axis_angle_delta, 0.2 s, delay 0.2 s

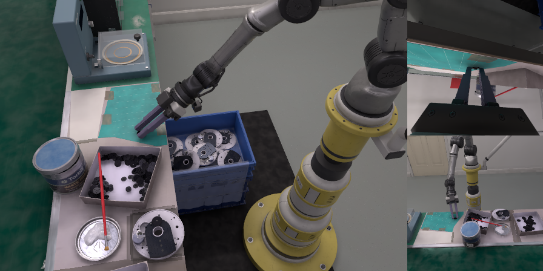R 567 -101 775, 80 17 -58, -21 98 0, 18. Camera 512 498 1474, -13 -61 -78, -98 18 2

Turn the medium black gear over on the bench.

position: 0.0 0.0 0.7; rotation: 0.88 0.27 -0.40 1.2; gripper: 1.3
